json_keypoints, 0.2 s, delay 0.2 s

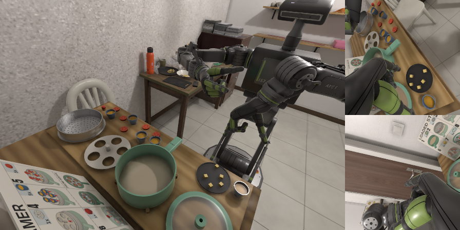R 588 -86 1204, 7 94 33, 96 3 -27, 72, tips 15 -12 123, 15 106 124, 6 43 74, -10 40 66, -21 39 60. L 606 6 1043, 16 31 -94, -7 95 30, 72, tips 15 12 123, 15 -106 124, 6 -43 74, -10 -40 66, -22 -39 60. Base. Camera 1051 22 1378, -67 -45 -59, -60 80 8
{"right": {"points": [579.7, -199.3, 1165.1, 543.5, -87.3, 1216.7, 631.7, -84.9, 1191.7], "thumb": [15.1, -12.3, 123.0], "index": [15.5, 105.5, 123.8], "middle": [5.9, 43.4, 74.0], "ring": [-10.1, 40.2, 66.3], "little": [-21.3, 39.3, 60.0]}, "left": {"points": [586.5, -31.1, 1154.9, 602.5, 49.8, 1056.5, 608.8, -37.3, 1028.6], "thumb": [15.1, 12.3, 123.0], "index": [15.4, -105.5, 123.8], "middle": [5.9, -43.3, 73.9], "ring": [-9.8, -40.3, 66.4], "little": [-21.5, -38.7, 60.2]}, "base": [0.0, 0.0, 0.000]}

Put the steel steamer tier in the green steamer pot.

{"right": {"points": [561.0, -193.2, 1118.4, 577.2, -99.3, 1204.5, 642.5, -96.4, 1140.4], "thumb": [14.9, -12.0, 123.1], "index": [15.7, 105.6, 124.2], "middle": [5.9, 43.4, 73.9], "ring": [-10.2, 39.4, 66.8], "little": [-21.1, 39.3, 60.0]}, "left": {"points": [586.0, -31.3, 1155.0, 601.9, 49.6, 1056.5, 608.0, -37.4, 1028.6], "thumb": [15.0, 11.9, 123.1], "index": [15.7, -105.6, 124.2], "middle": [5.9, -43.3, 73.8], "ring": [-9.8, -40.4, 66.2], "little": [-21.4, -38.8, 60.8]}}
